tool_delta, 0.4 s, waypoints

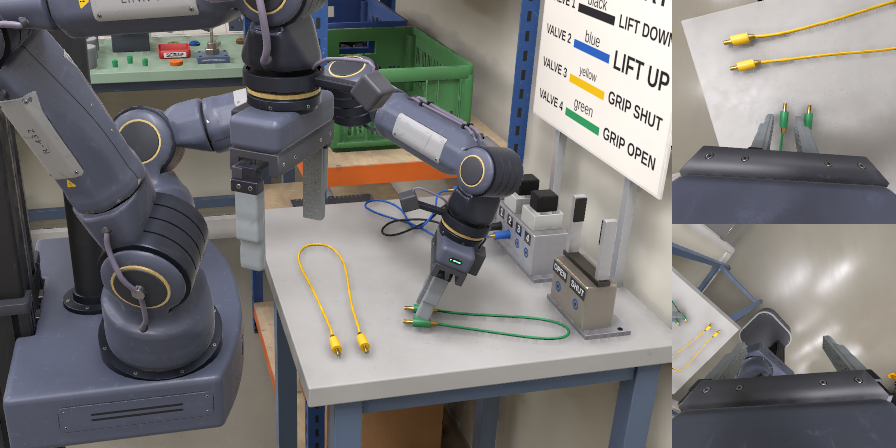R -43 334 727, 0 100 0, -41 0 -91, 110. L 137 625 1104, -34 94 4, 11 0 99, 29. Base. Camera 663, 0 41 91, 100 -1 0

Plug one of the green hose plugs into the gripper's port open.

R500500500500500500500 L492500523 B501499500
